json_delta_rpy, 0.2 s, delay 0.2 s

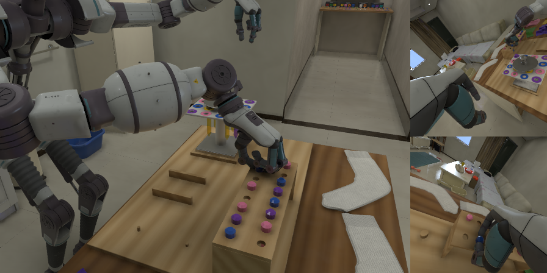R 917 -83 127, 3 0 -100, 98 -19 3, 7, tips 24 37 133, 27 76 136, 9 54 93. L 672 483 347, 1 0 -100, -91 42 -1, 17, tips 22 -32 153, 23 -85 155, 9 -54 93. Base. Camera 1095 -751 571, -39 80 -45, 90 44 -1

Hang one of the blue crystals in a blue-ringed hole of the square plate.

{"right": {"grip": 0.00, "thumb": {"thumb_x": 1.0, "thumb_y": 1.3, "thumb_z": -0.2}, "index": {"index_x": 0.8, "index_y": -2.5, "index_z": -1.0}, "middle": {"middle_x": 0.0, "middle_y": 0.1, "middle_z": -1.3}}, "left": {"grip": 0.14}}
